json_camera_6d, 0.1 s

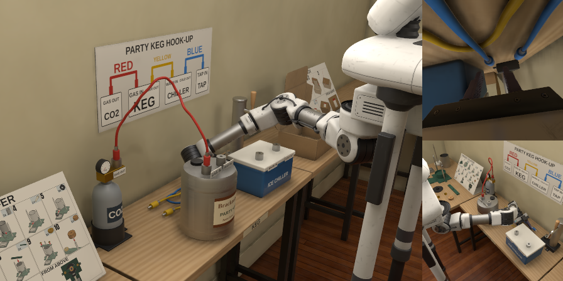R 35 114 1869, 45 26 85, -82 -24 51, 44. Base. Camera 828, 4 -93 -36
{"arm": {"position": [0.035, 0.114, 1.869], "rotation": [-0.343, 0.933, -0.107, -0.825, -0.245, 0.510], "gripper": 0.044}, "base": [0.000, 0.000, 0.000]}

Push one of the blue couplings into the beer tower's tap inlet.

{"arm": {"position": [0.037, 0.129, 1.880], "rotation": [-0.333, 0.936, -0.113, -0.837, -0.238, 0.493], "gripper": 0.044}, "base": [0.000, 0.000, 0.000]}
